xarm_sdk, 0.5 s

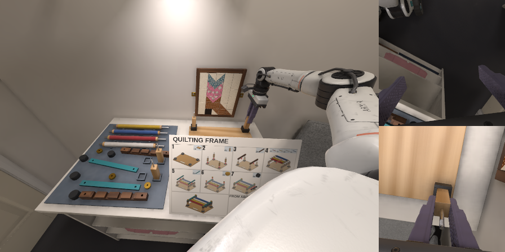R 430 -668 106, 0 0 -100, 80 -60 0, 23. L 320 359 204, 0 0 -100, 0 100 0, 128. Base. Head -34 40. Camera 140 -48 553, 63 -43 -64, -56 -83 0
right.set_servo_cartesian([430.0, -668.4, 105.8, -180.0, 0.0, 53.2])
right.set_gripper_position(152)
left.set_servo_cartesian([319.7, 358.7, 203.6, -180.0, 0.0, -179.9])
left.set_gripper_position(850)
base.move(0.0, 0.0, 0.0)
head.move(-34.4, 40.1)

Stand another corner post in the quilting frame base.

right.set_servo_cartesian([430.4, -668.2, 99.5, -179.9, 0.0, 53.3])
right.set_gripper_position(0)
left.set_servo_cartesian([319.7, 358.9, 203.5, -180.0, 0.0, -179.9])
head.move(-34.2, 40.0)
